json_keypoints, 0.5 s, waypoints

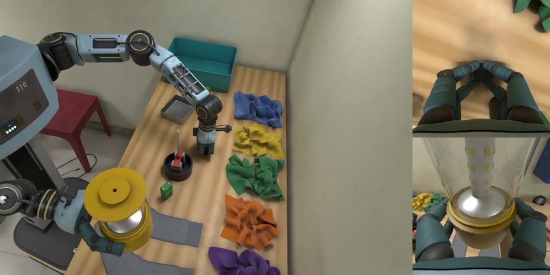R 581 -166 277, 92 28 -26, 29 -96 -1, 97, tips 18 -56 131, 19 58 131, -19 57 132, -19 -56 131. L 600 286 17, 0 1 -100, 50 -87 -1, 3, tips 19 10 130, 19 -10 130, -19 -11 130, -19 11 130. Base. Camera 796 -346 847, -19 63 -75, 92 38 8
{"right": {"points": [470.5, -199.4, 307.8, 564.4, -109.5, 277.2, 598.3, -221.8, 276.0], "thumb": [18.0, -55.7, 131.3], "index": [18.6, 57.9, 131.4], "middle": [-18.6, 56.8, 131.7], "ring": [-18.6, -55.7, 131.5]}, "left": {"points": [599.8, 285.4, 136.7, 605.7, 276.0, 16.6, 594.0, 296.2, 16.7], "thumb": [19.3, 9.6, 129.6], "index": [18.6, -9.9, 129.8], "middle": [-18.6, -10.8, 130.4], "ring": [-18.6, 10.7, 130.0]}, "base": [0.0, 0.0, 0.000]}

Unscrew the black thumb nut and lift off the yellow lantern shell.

{"right": {"points": [471.5, -210.8, 307.9, 569.8, -130.7, 277.0, 596.7, -229.8, 276.5], "thumb": [17.8, -20.7, 131.3], "index": [19.6, 10.8, 129.4], "middle": [-17.6, 11.9, 128.8], "ring": [-17.6, -13.8, 129.4]}, "left": {"points": [599.8, 285.9, 136.5, 604.9, 277.9, 16.5, 594.9, 295.3, 16.6], "thumb": [18.1, 3.7, 126.9], "index": [18.6, 0.2, 125.1], "middle": [-18.6, 0.3, 126.0], "ring": [-18.6, -3.0, 124.0]}, "base": [0.1, 0.0, 0.000]}
